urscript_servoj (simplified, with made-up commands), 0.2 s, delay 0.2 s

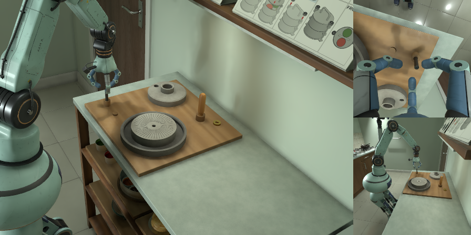R joints -26 19 114 -5 41 -41, 382 190 958, -1 -1 -100, 34 94 -1, 44, tips 0 -30 132, 26 15 132, -26 15 132. Torso joints 283. Base. Camera -262 -1056 1803, 52 63 -57, 80 -60 6
servoj([-0.4516, 0.3360, 1.9849, -0.0891, 0.7183, -0.7118])
rq_move(176)
set_thumb([0.000, -0.030, 0.132])
set_index([0.026, 0.015, 0.132])
set_middle([-0.026, 0.015, 0.132])
set_torso([0.283])
set_base([0.000, 0.000, 0.0000])

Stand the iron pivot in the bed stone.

servoj([-0.4643, 0.3680, 1.9716, -0.0865, 0.6941, -0.6980])
set_thumb([0.000, -0.031, 0.133])
